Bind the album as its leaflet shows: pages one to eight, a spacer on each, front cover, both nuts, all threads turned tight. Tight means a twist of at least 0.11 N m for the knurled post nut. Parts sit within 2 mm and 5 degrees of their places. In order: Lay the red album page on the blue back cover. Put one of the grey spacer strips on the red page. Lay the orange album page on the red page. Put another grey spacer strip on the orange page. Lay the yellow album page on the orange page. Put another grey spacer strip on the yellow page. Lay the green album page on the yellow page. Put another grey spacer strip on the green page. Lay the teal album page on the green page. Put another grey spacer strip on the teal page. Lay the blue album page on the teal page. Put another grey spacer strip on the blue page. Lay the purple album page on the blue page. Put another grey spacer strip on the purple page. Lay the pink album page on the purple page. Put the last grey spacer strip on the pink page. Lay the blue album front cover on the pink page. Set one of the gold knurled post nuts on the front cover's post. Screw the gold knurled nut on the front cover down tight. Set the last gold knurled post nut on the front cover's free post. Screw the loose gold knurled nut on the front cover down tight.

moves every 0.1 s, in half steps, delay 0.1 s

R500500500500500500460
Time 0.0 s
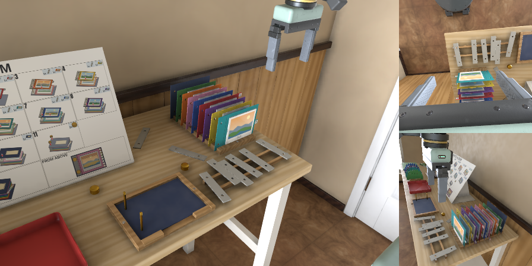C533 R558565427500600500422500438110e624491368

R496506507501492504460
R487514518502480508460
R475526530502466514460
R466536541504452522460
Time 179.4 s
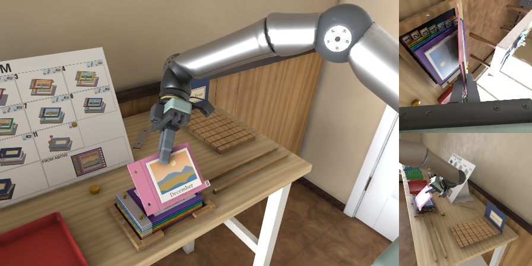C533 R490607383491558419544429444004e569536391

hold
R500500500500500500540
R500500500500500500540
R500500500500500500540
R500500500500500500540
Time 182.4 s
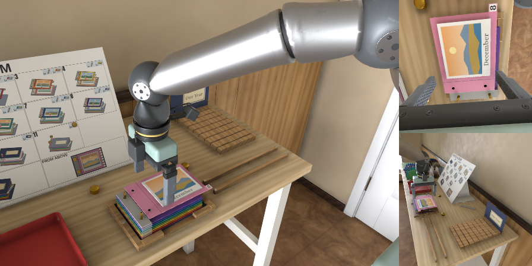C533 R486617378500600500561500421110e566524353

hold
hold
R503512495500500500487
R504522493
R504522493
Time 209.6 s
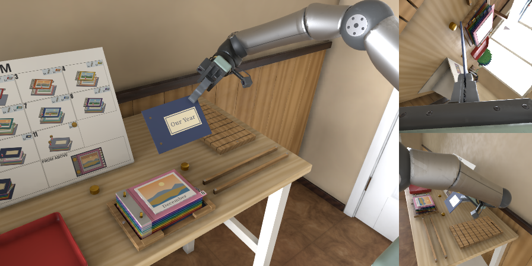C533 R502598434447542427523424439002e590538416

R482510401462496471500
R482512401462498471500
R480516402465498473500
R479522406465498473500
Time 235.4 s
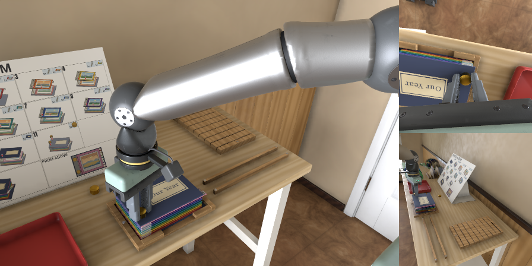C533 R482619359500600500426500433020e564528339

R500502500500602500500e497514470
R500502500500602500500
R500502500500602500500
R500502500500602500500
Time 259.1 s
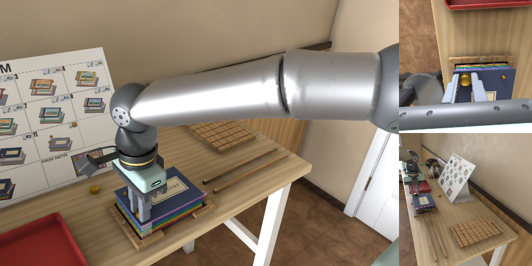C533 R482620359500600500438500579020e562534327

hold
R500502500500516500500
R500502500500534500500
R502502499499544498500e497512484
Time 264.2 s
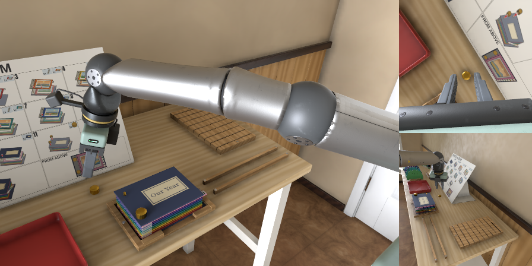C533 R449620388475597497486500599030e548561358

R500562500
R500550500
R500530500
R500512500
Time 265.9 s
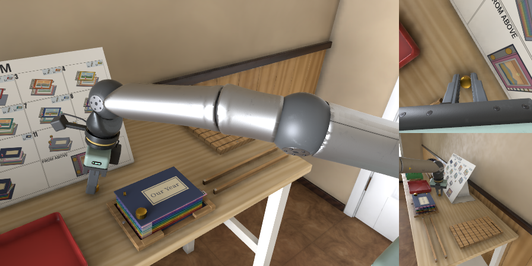C533 R449628388474597496485500599019e548561357

R522426483e517440464
R547454468
R566480454
R576490447
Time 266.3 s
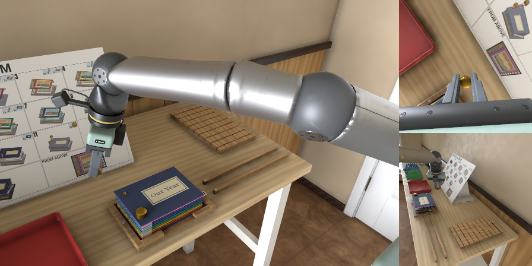C533 R456615382474596496485500599019e553545343

R573498451
R553510466
R528516481
R510512493
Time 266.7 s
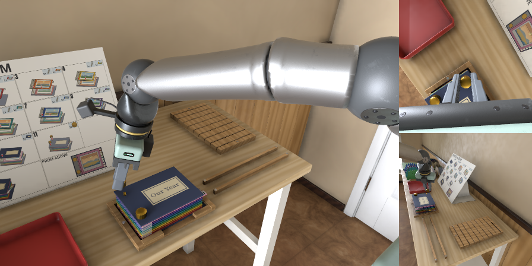C533 R470616373474597496485500599019e561534333

hold
R500500500
hold
R500502500
R498508499500502500500
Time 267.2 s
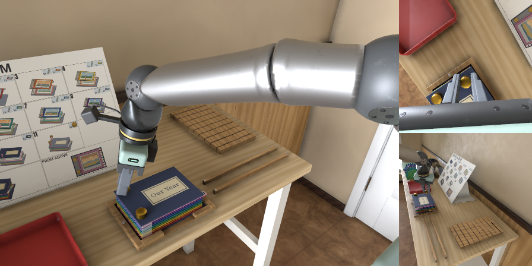C533 R470616373475597496485500599019e561534333

R498512499
R498512499
R500510500
hold
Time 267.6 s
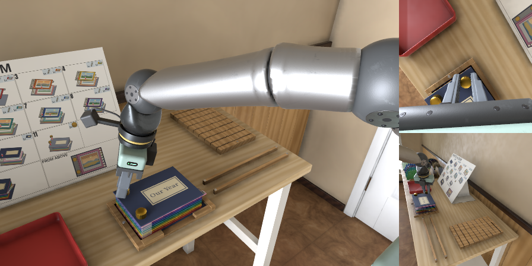C533 R469618373474597497486500599019e560535333

hold
R500500500
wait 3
R500500500500500500511
hold
hold
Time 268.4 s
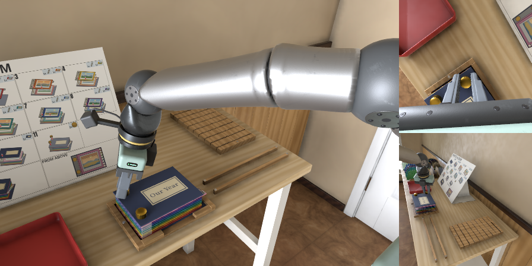C533 R469618373474597497486500599030e560535333

hold
hold
R502502499500500492500
R504504501501500483500
R504504501503500476500
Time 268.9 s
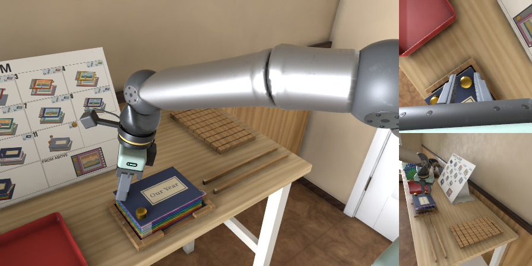C533 R470619373479598496486500599030e558537333

R504502501504500472500
R504500501505500476500
R504500501503500482500
R502498501501500489500
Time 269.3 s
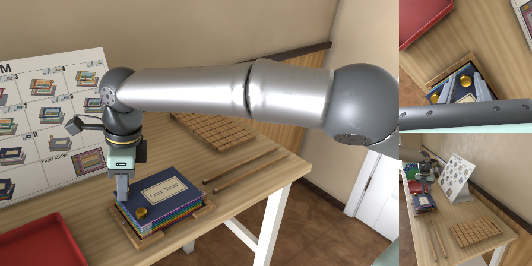C533 R471619373497600500486500599030e554546337

hold
hold
hold
R500500500500484500497
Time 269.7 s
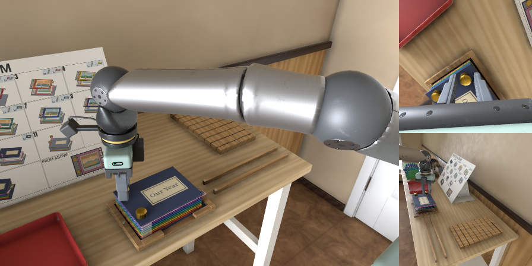C533 R471619373500600500486500599030e553547338

R500500500500464500500
R500500500501436502500
R500500500500408500500
R500500500500396500500
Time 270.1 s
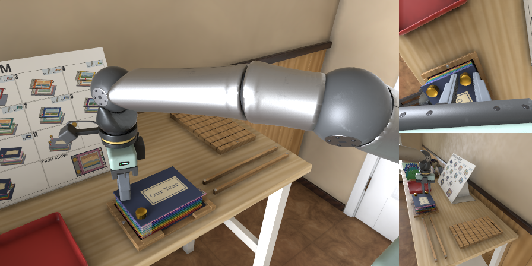C533 R471619373500600500450500587027e554545340

R500500500500396500500e501490512
R500498500500396500500
R500500500500394500500
R500500500500394500500
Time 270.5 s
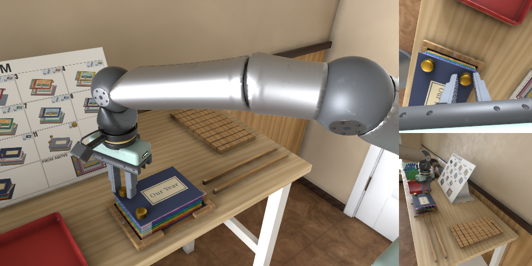C533 R471619373500600500403500524027e555542343

R500500500500394500500
R500500500500394500500e502494514
R500500500500394500500
R500500500499394498500
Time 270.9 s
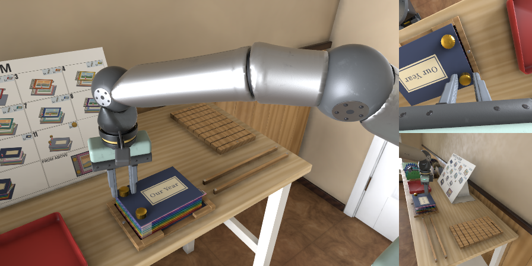C533 R471619373500600500416500445027e555540346

R501500502499394498500
R500500500500394500500
R499498498500396500500
R500500500500396500500e501494512
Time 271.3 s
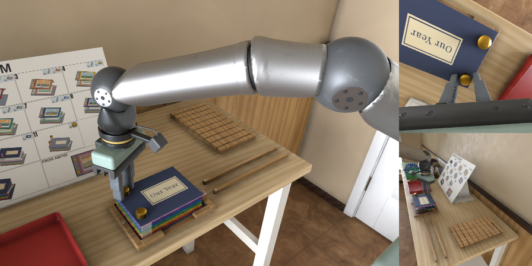C533 R471619373500600500483500402027e556539351

R501502502500394500500
R500500500500394500500
R500500500500394500500
R500500500500394500500
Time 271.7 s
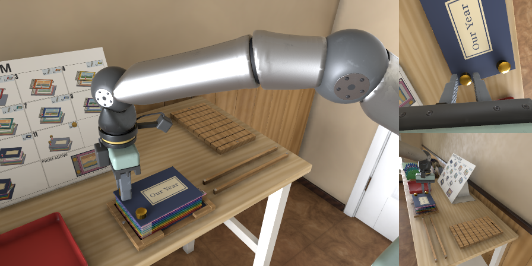C533 R471619373500600500560500420027e557537355

R500500500500394500500
R500500500500394500500
R500500500500394500500e503500516
R500500500498396501500
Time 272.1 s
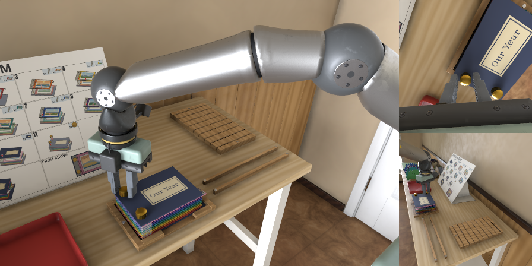C533 R471619373500600500599500489027e557537360

R500500500500396500500
R500498500500394500500
R499500498500398500500
R500502500500416500500
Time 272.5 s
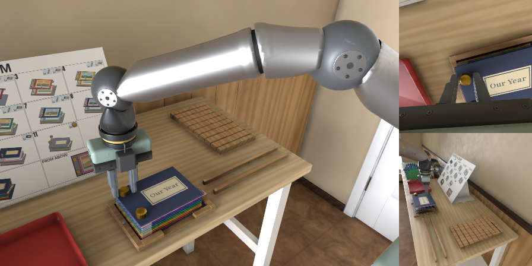C533 R471619373500600500577500564027e558537364

R500500500500440500500
R500500500500468500500
hold
R500500500
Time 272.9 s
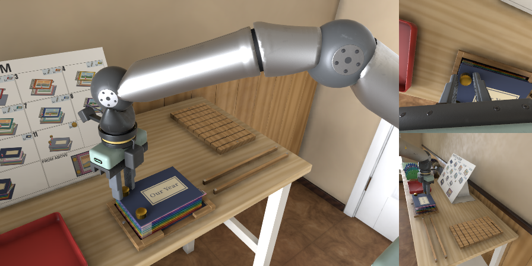C533 R471619373500600500547500588027e558538366

hold
R500500500500504500492
R500500500500516500500
R500500500500532500500
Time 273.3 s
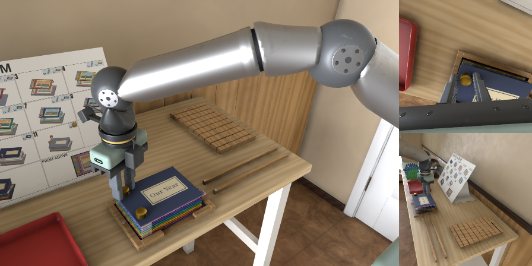C533 R471619373500600500550500587020e558538366

R500500500500562500492e499496482
R500500500500590500500
R500500500500600500500
R500500500500602500500
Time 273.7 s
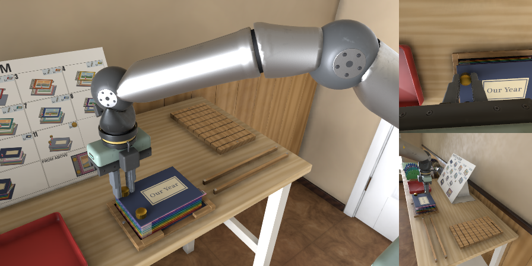C533 R471619373500600500592500540019e558537362

R500500500500602500500
R500500500500602500500
R500500500500602500500
R500500500500602500500e497504474
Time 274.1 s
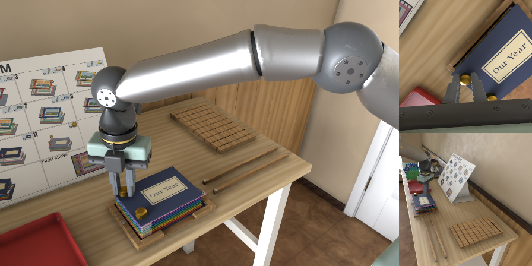C533 R471619373500600500596500473019e557537358

R500500500500602500500
R500500500500602500500
R500500500500604500500
R500500500500604500500
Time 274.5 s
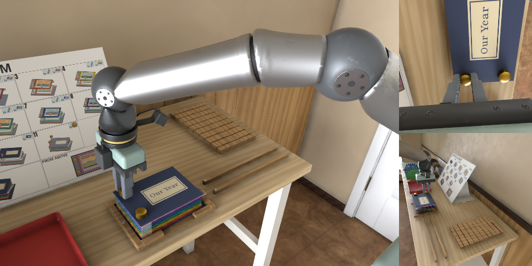C533 R471619373500600500539500408019e557538353

R500500500500602500500
R500500500500602500500
R500500500500602500500
R500500500500602500500e495510476
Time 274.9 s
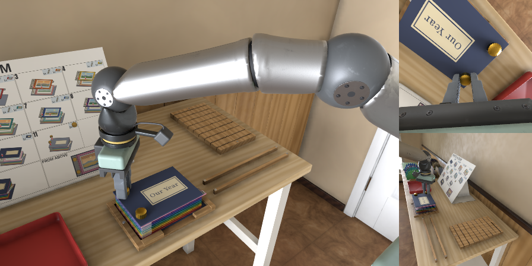C533 R471619373500600500472500404019e556539350

R500500500500602500500
R500500500500602500500
R500500500500602500500
R499500498500602500500
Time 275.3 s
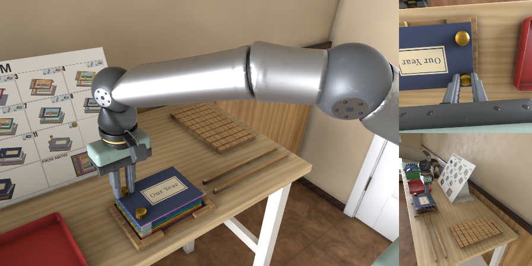C533 R471619373500600500412500452019e555541345

R499500498500604500500
R500500500500604500500
R500500500500602500500e496512480
R500502500500602500500
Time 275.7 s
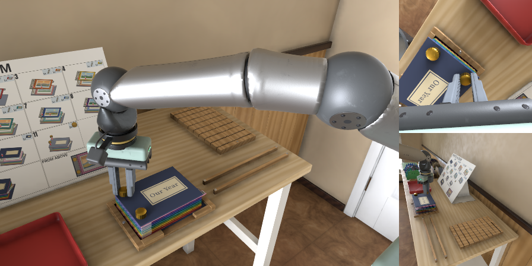C533 R471619373500600500404500529019e554543342

R500502500500602500500
R500502500500602500500
R500502500500602500500
R500502500500600500500
